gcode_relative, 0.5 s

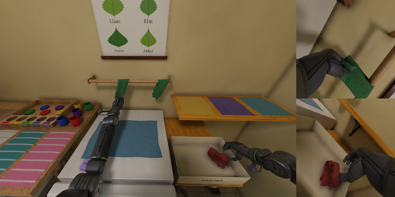R 440 -438 132, 17 3 -98, 97 18 18, 36, tips 13 15 105, 18 63 105, 3 64 106, -11 64 102, -23 66 92. L 752 212 313, 67 -19 71, -74 -18 65, 0, tips 12 -35 105, 18 -42 105, 3 -42 106, -11 -38 103, -24 -40 92. Base. Head 0 32. Camera 143 -2 668, 85 0 -53, 0 -100 0

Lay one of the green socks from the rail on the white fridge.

T1 G91 G1 X0.0 Y0.0 Z0.0 A0.0 B0.0 C0.0 S36.3
T2 G91 G1 X-30.1 Y-8.9 Z17.3 A18.5 B0.9 C1.2 S0.0
